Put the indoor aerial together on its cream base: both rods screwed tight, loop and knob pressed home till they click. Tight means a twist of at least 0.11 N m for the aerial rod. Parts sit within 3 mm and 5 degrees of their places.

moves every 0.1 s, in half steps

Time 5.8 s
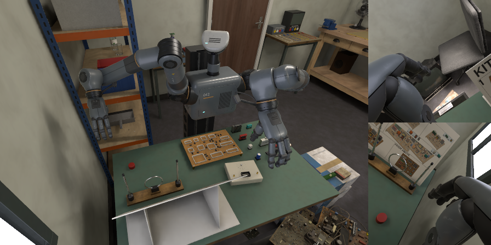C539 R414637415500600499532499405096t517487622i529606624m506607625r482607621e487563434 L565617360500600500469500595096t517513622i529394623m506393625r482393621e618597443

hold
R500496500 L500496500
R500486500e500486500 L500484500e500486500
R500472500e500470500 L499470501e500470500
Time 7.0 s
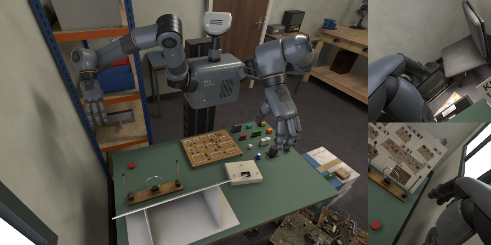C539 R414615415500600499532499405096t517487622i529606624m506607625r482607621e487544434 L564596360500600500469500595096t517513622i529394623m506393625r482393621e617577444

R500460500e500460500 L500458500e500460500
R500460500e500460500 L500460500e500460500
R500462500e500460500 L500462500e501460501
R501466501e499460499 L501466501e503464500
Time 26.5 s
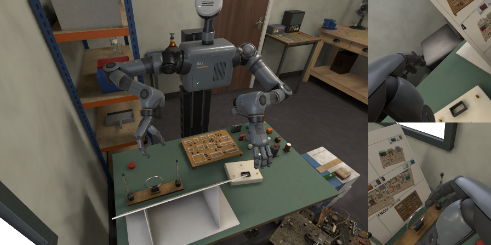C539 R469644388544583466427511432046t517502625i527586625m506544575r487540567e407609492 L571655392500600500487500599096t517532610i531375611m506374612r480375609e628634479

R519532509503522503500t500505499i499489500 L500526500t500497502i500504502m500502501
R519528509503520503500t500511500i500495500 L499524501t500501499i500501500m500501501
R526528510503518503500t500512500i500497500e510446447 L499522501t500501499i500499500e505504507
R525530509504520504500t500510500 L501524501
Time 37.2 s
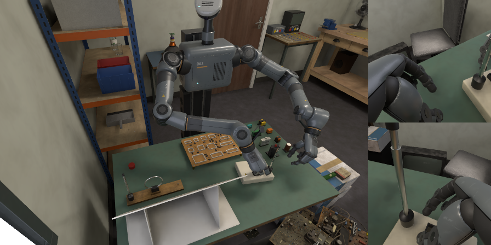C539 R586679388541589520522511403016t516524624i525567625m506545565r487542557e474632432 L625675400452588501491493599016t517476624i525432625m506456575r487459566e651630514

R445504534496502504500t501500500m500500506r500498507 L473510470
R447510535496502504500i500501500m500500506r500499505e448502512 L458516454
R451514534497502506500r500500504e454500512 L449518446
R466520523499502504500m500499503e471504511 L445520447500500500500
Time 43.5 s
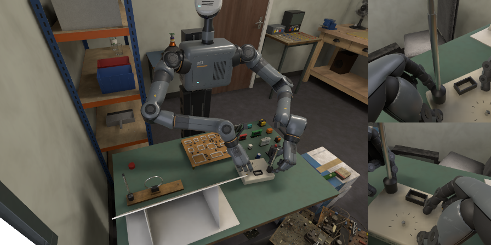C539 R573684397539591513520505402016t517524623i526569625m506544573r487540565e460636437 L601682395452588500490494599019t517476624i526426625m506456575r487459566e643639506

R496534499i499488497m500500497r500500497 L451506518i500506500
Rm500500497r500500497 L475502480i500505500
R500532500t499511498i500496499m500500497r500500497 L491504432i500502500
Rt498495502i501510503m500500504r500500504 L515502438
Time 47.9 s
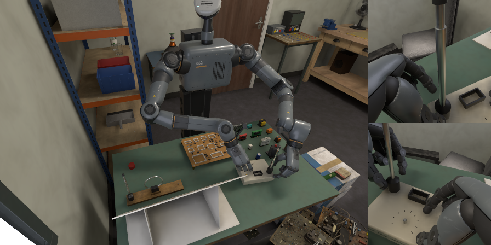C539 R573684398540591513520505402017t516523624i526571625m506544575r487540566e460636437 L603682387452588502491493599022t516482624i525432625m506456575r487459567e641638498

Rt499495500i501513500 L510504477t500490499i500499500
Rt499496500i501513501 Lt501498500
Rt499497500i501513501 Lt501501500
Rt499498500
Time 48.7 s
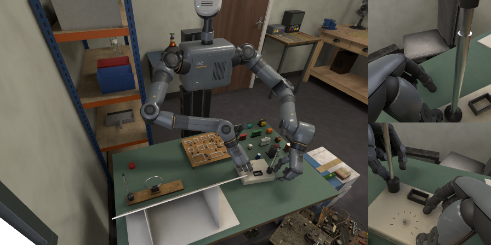C539 R573684397540591513520505402019t516522624i526570625m506544575r487540566e460636437 L605683384452588502491493599016t517476623i525431625m506456575r487459567e640637496

hold
Rt499500500
Ri501510501
L505506507
Rt500501500 L508504545500498500500e526498548
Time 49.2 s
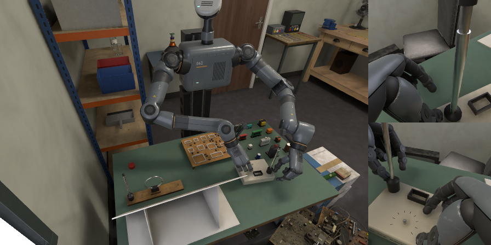C539 R573684397540591513520506402018t516522624i526570625m506544575r487540566e460636437 L605683384452588502491493599016t517476623i525431625m506456575r487459567e640637497

L499504567
Rt500502500i501510502 L471504541501498501500
Rt500502500 L448504510
Rt500502500i501508502 L442506510
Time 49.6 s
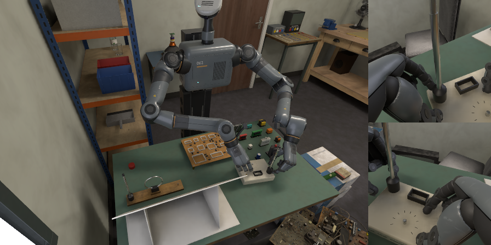C539 R573684397540591513520505402018t516522624i526570625m506544575r487540566e460636437 L602682395453588500488494599018t517476623i526427625m506456575r487459567e644639506

Ri501509501 L452508511i499508499
Rt500505499 L477506469i499509499
L501504431i500506499
L526504445i500502500
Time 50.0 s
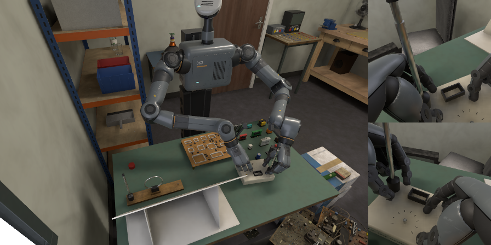C539 R573684398540591513520505402018t516523624i526571625m506544575r487540566e460636437 L595683391452588501489493599015t517476623i525433624m506456574r487459567e640640501

Ri501507501 L547504472i500499500
Rt501505499 L557504473i500498501
L555500475t497493499i500498500
Rt500504500i500505502 L535502518t498487498i500499500
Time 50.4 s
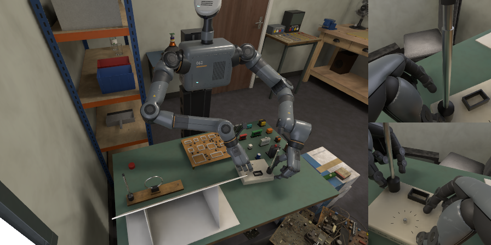C539 R573684398540591513520505402018t517523623i526571625m506544575r487540566e460636438 L604682386452588501490493599021t516481624i525432625m506456575r487459567e641638498

L503508556t500492499
Rt500506500 L469506540t500499500
L450502511e497508503
Ri500507501 L445506513
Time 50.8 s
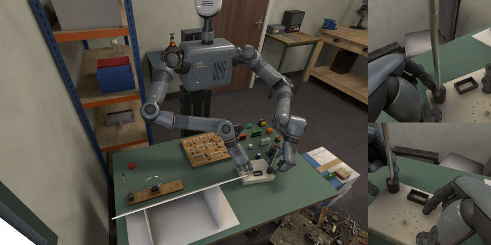C539 R573684397540591512520505402017t517523624i525569626m506544575r487540566e460636437 L601682395452588500489494599018t516475623i526424626m506456575r487459567e644639506

Rt500506499 L452506511i499508499
L479506467i499510499
Ri501507500 L501504431
L524504446i500501500
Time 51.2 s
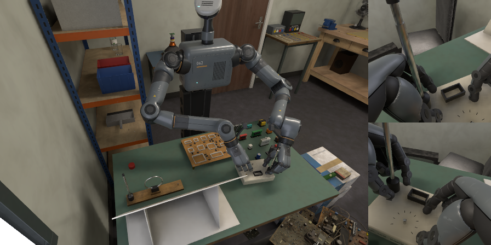C539 R573684398540591512520505402016t517524624i526570625m506544575r487540566e460636437 L595682390452588501489493599014t516475623i525434625m506456575r487459567e640640500

Ri500505500 L547506472i500498500
Rt500505499i500504501 L557504473
L557502476
Ri500502501 L535504518t498488499
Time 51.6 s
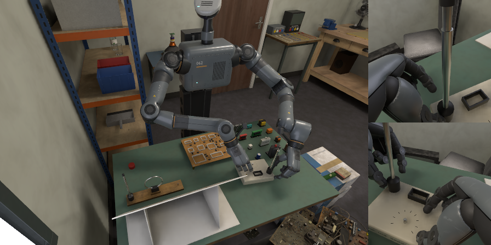C539 R573684398540591513520505402016t517525624i526572625m506544575r487540566e460636437 L603682387452588501490493599024t516485624i525432625m506456575r487459567e641637498

L504506555
Ri500503501 L469504540t501499500
L450502511
L444506511
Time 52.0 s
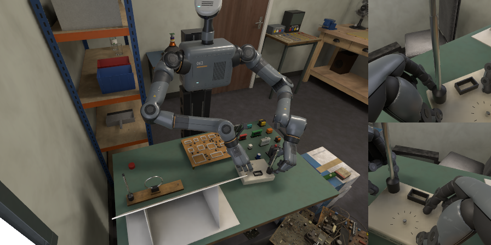C539 R573684397540591513520505402017t517523624i526570625m506544575r487540566e460636437 L601682394452588500489494599019t517475624i526424626m506456575r487459567e643639506

L451508512i499508499
Rt500507498 L477506469i499509499
Rt499508498 L501504431i500506499
Ri500502501 L526504445i500502500e492484461
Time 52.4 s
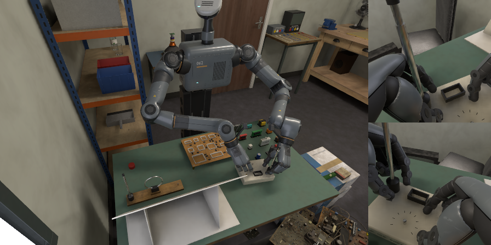C539 R573684397540591512520505402013t517527623i526569625m506544575r487540566e460636437 L595683390452588501489493599014t517476624i525433625m506456575r487459567e640640501

L547504472i500499500
Rt499503500 L558502474
L556502477t496493499i500498500
Rt499500501 L535502518t497486498
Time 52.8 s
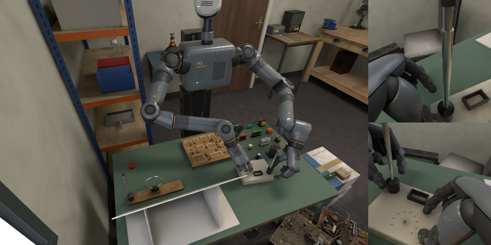C539 R573684397540591512520504402012t517528622i526569625m506544575r487540566e460637438 L604682386452588501490493599021t517482624i525432625m506456575r487459567e641637498

Rt499499501 L503506556
Rt499499501 L470504543t500498500
L451502512t501501500
Rt499497501 L444504511
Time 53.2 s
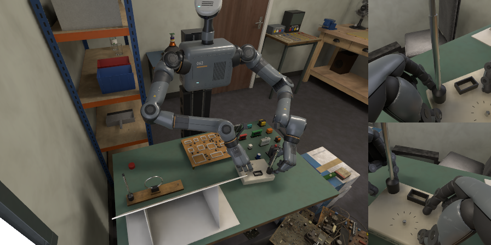C539 R573684397540591513520505402012t517528623i525568625m506544575r487540566e460636437 L601682395452588500489494599018t516475623i526424626m506456575r487459567e644639506

Rt500497501 L451506512i499508499
Rt500497500 L477506469i499510499
Rt500496500 L501504431
L526504445i500501500
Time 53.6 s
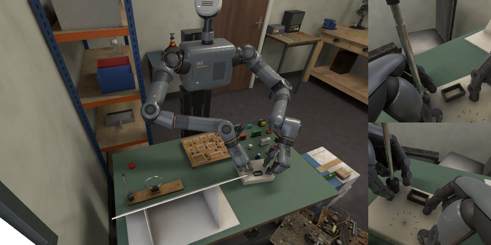C539 R573684397540591513520505402012t517527623i525568625m506544575r487540566e460636437 L595683390452587501489493599014t517475623i525433625m506456575r487459567e640640500

Rt500494501 L547504475i500498500
L557500476
Rt499494501i500505501 L553500465t496493499
Rt499494501 L534502466t497486499
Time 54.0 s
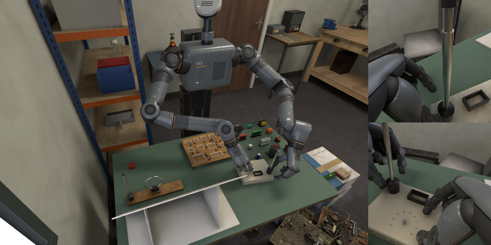C539 R573684397540591512520505402014t517526623i525569625m506544575r487540566e460636437 L604682385452588501490493599022t516482624i525432625m506456575r487459567e640638497

Lt500490499
Rt499495501 L500504494t501498500
Lt501502500
Ri501506501
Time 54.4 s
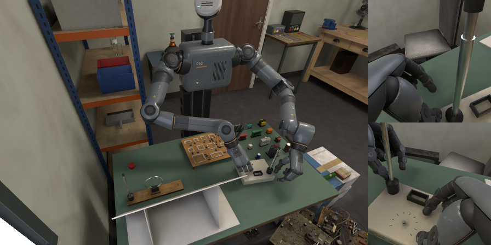C539 R573684397540591513520505402015t517525623i525568625m506544575r487540566e460636437 L605683384452588501490493599014t517474623i525431625m506456575r487459567e640637496

hold
L501504496
Rt498494501
Ri500506502
hold
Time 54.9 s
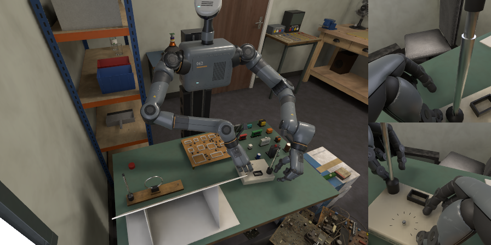C539 R573684397540591513520505402015t517524623i525567625m506544575r487540566e460636437 L605683384452588501490493599016t517476623i525431625m506456575r487459567e640637496

Ri501507502
Rt498494501 L500502497
L503502527e517496529
Ri501508501 L503504568e534496566
L485504562
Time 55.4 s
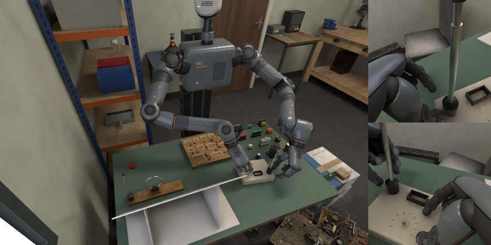C539 R573684397540591513520505402015t517524624i525567625m506544575r487540566e460636437 L605683391452588501490493599016t517476623i525431625m506456575r487459567e644637503

Ri501509501 L456504522
L446504505
L439504520
Rt498494501 L458506511i499510499
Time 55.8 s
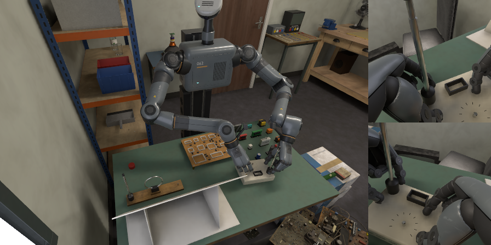C539 R573684396540591514520506402015t517524624i525567624m506544575r487540566e460636437 L596683396452588501489493599019t517476623i526425625m506456575r487459567e644639507

Ri501510502 L490504475500498500500i499509499
L508504459
Rt497492501 L517506467500496500500
L522504482i500499500
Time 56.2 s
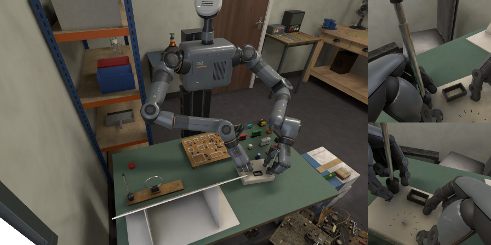C539 R573684397540591514520506402014t517525624i525568625m506544575r487540566e460636437 L596683392452588499487494599015t517476623i525434624m506456575r487459567e642640503

Rt497492501 L522504493500496500500i500497500
L517502496
L507504495
hold
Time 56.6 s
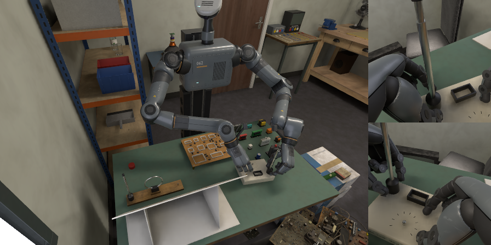C539 R573684397540591513520506402014t517525624i525568625m506544575r487540566e460636437 L599683391452588498485494599016t517476623i525431624m506456575r487459567e642639504

hold
Rt497491501 L501506496
Rt496491501i501510502 L501508496t500496500i500503500
L500508494
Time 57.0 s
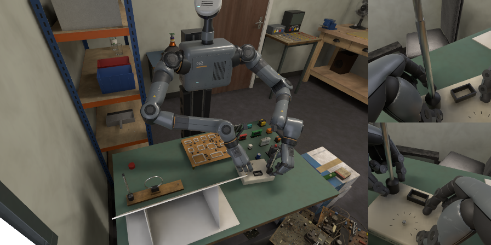C539 R573684397540591513520506402014t517525624i525568625m506544575r487540566e460636437 L599683391452588498485494599015t517475623i525432625m506456575r487459567e642640503

Lt500496500i500503500
Rt496491501 L503504494501504501500t500501500i500503500
L503504494501506501500i500503500
Rt496490501i501511501 L503504494500508500500i500504500
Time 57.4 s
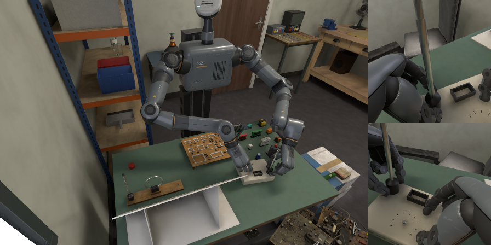C539 R573684397540591513520505402014t517525624i525568625m506544575r487540566e460636437 L599684391452587500488493599012t517474623i525435625m506456575r487459567e642639503

L501504493501512499500t501494499i500505499m500500499
L501504493501522499500t502480495i499517494m500500497r500500498
L501504493500530500500t502478494i499519492r500500497
L502502491500534500500t501482495i499516494m500500497r500500497
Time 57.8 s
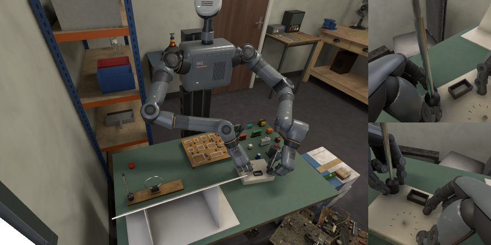C539 R573684397540591514520506402014t517525624i525568625m506544575r487540566e460636437 L599684391453588507503493600009t517472623i525438624m506456573r487459565e642637499

L501502490500534500500t501479493i498519492m500500497r500500497
Rt495489501i501511502 L502502491500526500500t502475491i498522490m500500497r500500497
L504502493500516500500t502471489i498525488m500500497r500500497
L504502493500512500500t503468487i498528486m500500497r500500497
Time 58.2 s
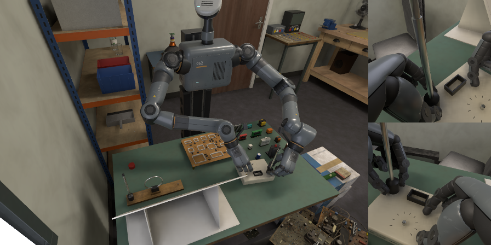C539 R573684397540591514520506402014t517525624i525568625m506544575r487540566e460636437 L598684391455588516522493597008t518472623i525439624m506456569r487459561e640635494

Rt495488500 L504502493500512500500t503465484i497531483m500500497
Ri501512501 L504502493500512500500m500500497r500499497
L504502490500512500500m500500497
R501504496500500500500 L501504496500498500500t504466485
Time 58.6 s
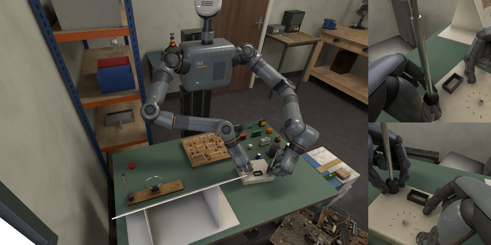C539 R573684397540591513520505402016t517523623i525569625m506544575r487540566e460636437 L598684391456588520530494595007t517471623i525439624m506456565r487458557e639634492

Lm500499498r500499499
Rt498496500
R501506499501500501500t501504500i500500501
R503506497t502505500i500499500
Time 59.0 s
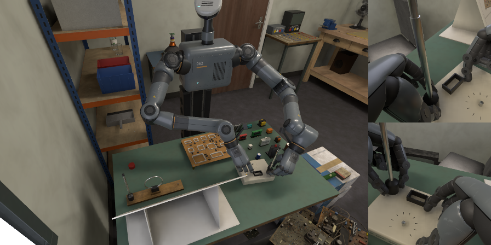C539 R573684397540591513520505402027t514516624i526576626m506544575r487540566e460636437 L598684391456588518527494596007t516471623i525439624m506455563r486458557e640635493

Rt503506500i500497500 Lt505467486i498529485
R503512500t503505500i500497500 Lt505468487i498528486
R501516501i500496500 Lt504469487i498527486
R501520501i500495499
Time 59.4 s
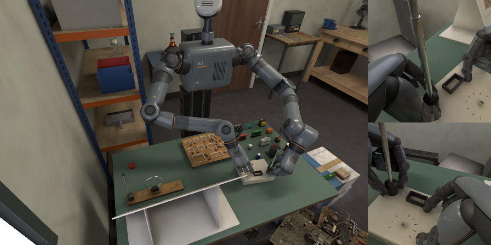C539 R573684396541591512520504402020t517523624i526574626m506544575r487540566e460636438 L598684391456588519528494596008t516471623i525439624m506455563r486458557e640635493

R501522501t500501500i500495499 Lt504470488i498527487
Ri500494499 L503504494500504500500
Rt499502500i499493499 L503504494500508500500
Ri499492499 L503504494500510500500
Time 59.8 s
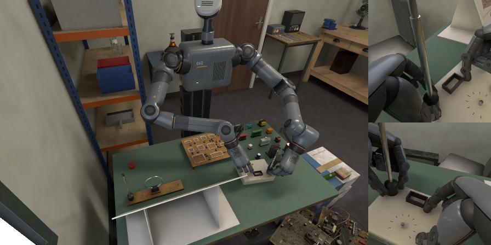C539 R573684396541590512520504402020t517522624i526573626m506544575r487540566e460637438 L598684391456588520530494595008t517471623i525439624m506455563r486458557e639634492

Rt499503500 L500504494500512500500i498526487
R503502497500500500500i499491498 L503502497500498500500t503470488
Ri499491498
Rt500503499i500499500
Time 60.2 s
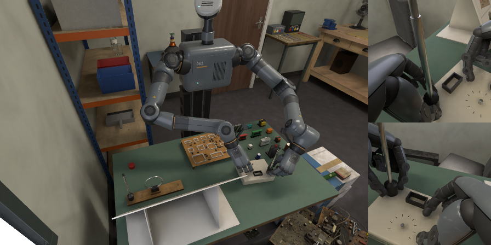C539 R573684396541590512520504402014t516524624i525565624m506544575r487540566e460637438 L598684391457588520531494595008t517471623i525439624m506455563r486458557e639634492

Ri500503501
Ri500504501
R501496499t500499500i500505501 Lt502479493i498519492
R499472499t500493500i501508500 Lt501494498i500506498
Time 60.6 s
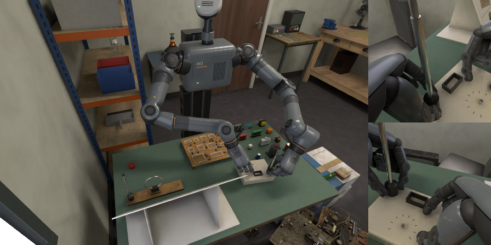C539 R573683396541590512520505402016t517524623i526570625m506544575r487540566e460637438 L598684391457588520531494595008t517472623i525439624m506455563r486458557e639634492

R490448499 L501500499t500501500i500499500
R456436501500506500500 L501498499t500501500i500499500
R420440505500510500500e424462512 L504496498500496500500t499501500i500498500
R392460512501514499500e402460530 L515494498500484500500t499501500i500498500
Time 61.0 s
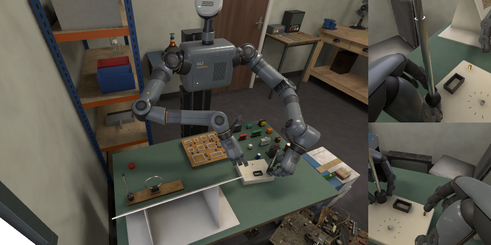C539 R561670396542590510515504401025t517518623i526575625m506544575r487540566e451631438 L599683390456588519529494596013t517475623i525436624m506455563r486458557e639634492

R376478520501518499500e393462549 L525492496500472500500t500505500i501494500m500501502r500501502
R372492525501518499500 L531492498500466500500i500493500m500501506r500501505
R373498528501518499500 L533490505501464499500t500503500i500496501m500502507r500502506
R373502528501518499500 L535488529504466496500i500498501m500501507r500501506
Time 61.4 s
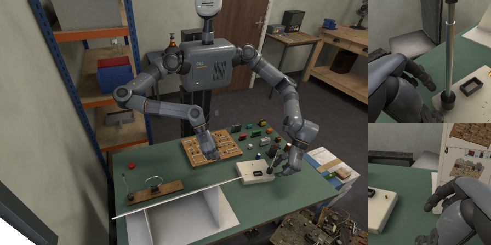C539 R534668401545589505501505400025t517518623i526575625m506544575r487540566e428622451 L606681390453588508504493600019t517479623i526429625m506457570r487459562e643634498

R370502525500518500500e412404585 L531484555505470491500m500500506r500501505
R369502522500518500500e432380581 L516482574507478490500
R372500516501518499500e453356579 L497484581507484490500r500500502
R374500505501518499500 L464492570
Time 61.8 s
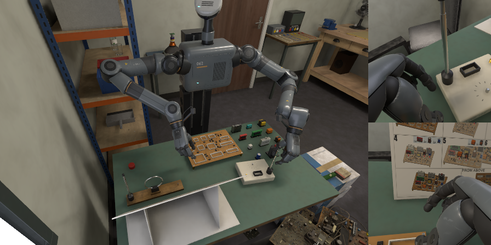C539 R505668405546589498487505401025t517518623i526575625m506544575r487540566e413597470 L608678406459591505487489599020t517479623i526429625m506456574r487460566e650631513

R374502491501516499500 L437498548503498497500
R376502479501514499500 L429502516
R377502466501512499500 L430504491
R376502455501512499500e507464528 L438504476
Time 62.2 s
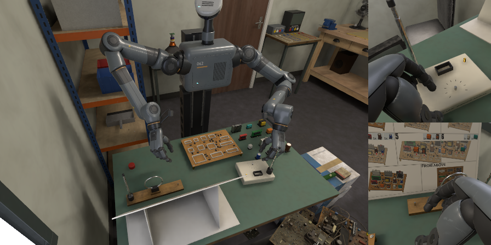C539 R482668401546588495478506403025t517518623i526575625m506544575r487540566e417569478 L595678410460591505487489598020t517479623i526429625m506456574r487460566e649635514

R378502447501510499500e490502526 L453502474
R386500438500508500500e484522515 L475500483
R393500430500508500500e486528501
R396502424500508500500e491528486
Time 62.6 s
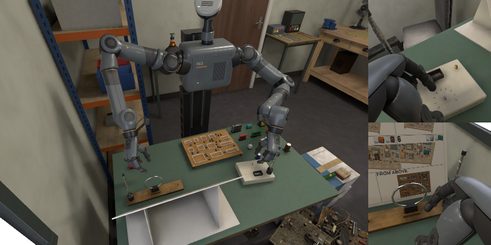C539 R453668386547588492471507405025t517518623i526575625m506544575r487540566e415572481 L588678406460591506487488598020t517479623i526429625m506456574r487460566e646637509

R399502424500506500500e497528473
R398502421500506500500 L500500500
R404508421500508500500
R426528427499508499500
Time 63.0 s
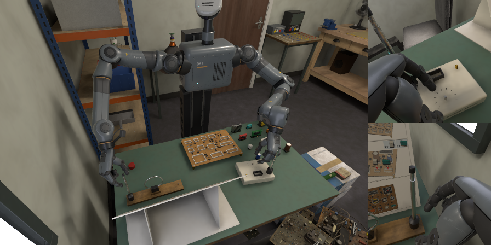C539 R432670369547588491467508406025t517518623i526575625m506544575r487540566e414581475 L588678406460591505487488598020t517479623i526429625m506456574r487460566e646637509

R457550440499508499500
R493558464499506501500
R515548484
R514528496499502501500
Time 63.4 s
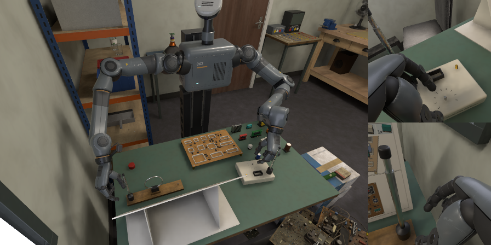C539 R431681362547588489465508407025t517518623i526575625m506544575r487540566e414594468 L588678406460591506487488598020t517479623i526429625m506456574r487460566e646637509

hold
hold
hold
hold
hold
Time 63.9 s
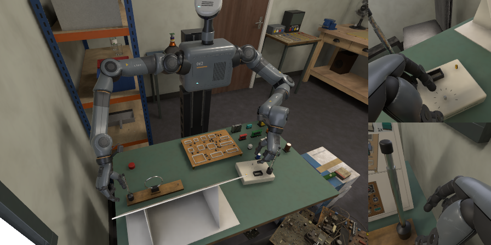C539 R431681362547588489464507407025t517518623i526575625m506544575r487540566e414595467 L588678406460591506487488598020t517479623i526429625m506456574r487460566e646637509

L501498501
L500496503
hold
hold
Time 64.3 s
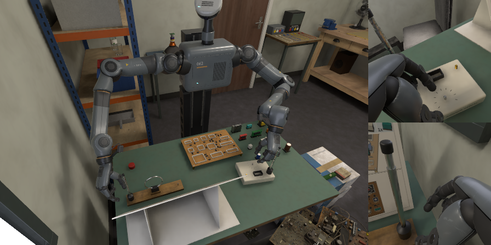C539 R431681362547588489464507407025t517518623i526575625m506544575r487540566e414595467 L588678406460591505487488598020t517479623i526429625m506456574r487460566e646637509

R516516503t500501500i500499500 L500508494i500502500
R533530505500502500500t500503500i500497500 L501516490499498501500t500494500i499506500
R543530501t501515498i499486497m500500498r500500498 L501512490t500489500
R542518495500500500500t500501500i500499500m500500499r500500501 Li499506500
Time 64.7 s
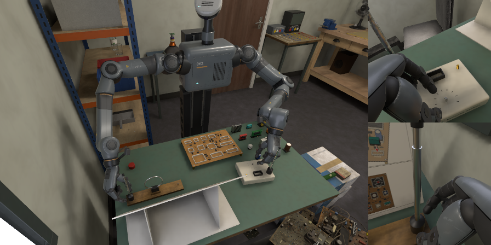C539 R438686362547588488463507407013t517526623i525567623m506544574r487540565e415596466 L589680404459591505486489598010t517472623i525434625m506456574r487460566e645638509

R527508497t501512498i499489498m500500498r500500499e508494485 Lt500497500i499506500e499500499
Rt500495501i501505501m500500501r500500501 Lt500502500i500502499
Lt501493498i499509497m500500499r500500499
Rt500493501i501507501 Lt500499500i500501500m500500501r500500501
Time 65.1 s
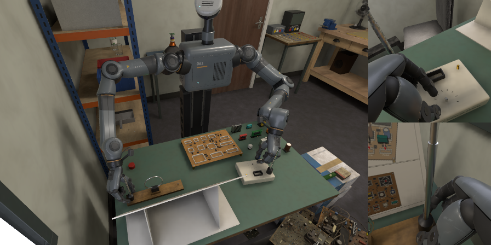C539 R440687362547588488463507407018t517523623i526571624m506544575r487540566e416596464 L589680404459591505486489598001t517467623i525442623m506456574r487460566e645638508

Ri500502501 Lt501497499i500503499m500500501r500500499
Rt500499500 Lt501487496i499513495m500500498r500500498
Lt503476491i498523489r500500497
Lt502481493i499518492m500500497r500500497
